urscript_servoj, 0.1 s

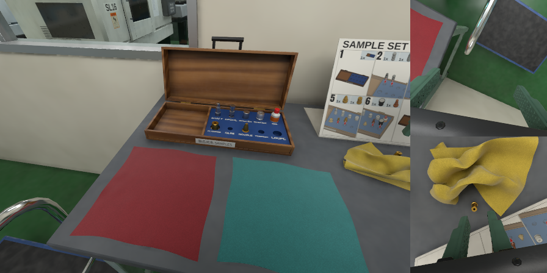R joints 132 70 -78 75 -94 105 -145, 530 -566 104, 4 -3 -100, 51 86 0, 27. L joints 15 127 40 96 126 -99 29, 461 381 249, 0 0 -100, 0 100 0, 110. Torso joints 262. Base. Head -5 40. Camera 242 -7 372, 76 -7 -64, -9 -100 0
servoj([2.3085, 1.2241, -1.3697, 1.3095, -1.6443, 1.8408, -2.5282]) # right
rq_move(192) # right
servoj([0.2659, 2.2194, 0.7034, 1.6821, 2.2050, -1.7211, 0.5032]) # left
rq_move(0) # left
set_torso([0.262])
set_base([0.000, 0.000, 0.0000])
set_head([-0.0868, 0.6984])

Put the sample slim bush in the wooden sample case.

servoj([2.2902, 1.2322, -1.3738, 1.2906, -1.6529, 1.8161, -2.5518]) # right
set_head([-0.0839, 0.6974])
